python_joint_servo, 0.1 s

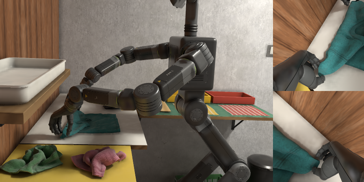R joints 80 40 -103 82 50 -44 58, 594 -212 829, 0 -1 -100, 100 9 0, 31, tips 15 23 124, 21 70 125, 4 69 125, -13 69 122, -28 70 110. L joints 57 36 -62 76 63 -52 -1, 590 180 829, 0 0 -100, -82 57 0, 31, tips 15 -23 124, 21 -70 125, 4 -68 125, -13 -67 121, -28 -68 110. Torso joints 313. Base. Camera 391 1409 1283, -9 -97 -20, -100 8 5
right.servo_j([1.396, 0.697, -1.793, 1.435, 0.873, -0.772, 1.018])
right.gripper.move(0.031)
right.move_thumb(0.015, 0.023, 0.124)
right.move_index(0.021, 0.070, 0.125)
right.move_middle(0.004, 0.069, 0.125)
right.move_ring(-0.013, 0.069, 0.122)
right.move_little(-0.028, 0.070, 0.110)
left.servo_j([0.987, 0.630, -1.081, 1.327, 1.093, -0.900, -0.026])
left.gripper.move(0.031)
left.move_thumb(0.015, -0.023, 0.124)
left.move_index(0.021, -0.070, 0.125)
left.move_middle(0.004, -0.068, 0.125)
left.move_ring(-0.013, -0.067, 0.121)
left.move_little(-0.028, -0.068, 0.110)
torso.move(0.313)
base.move(0.000, 0.000, 0.000)

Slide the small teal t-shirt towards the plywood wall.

right.servo_j([1.402, 0.703, -1.791, 1.445, 0.874, -0.774, 1.014])
right.move_thumb(0.015, 0.024, 0.124)
right.move_middle(0.004, 0.071, 0.125)
right.move_little(-0.028, 0.072, 0.110)
left.servo_j([0.992, 0.633, -1.079, 1.335, 1.094, -0.908, -0.021])
left.move_thumb(0.015, -0.024, 0.124)
left.move_middle(0.004, -0.070, 0.125)
left.move_ring(-0.012, -0.070, 0.121)
left.move_little(-0.028, -0.072, 0.109)
base.move(0.000, 0.000, 0.001)
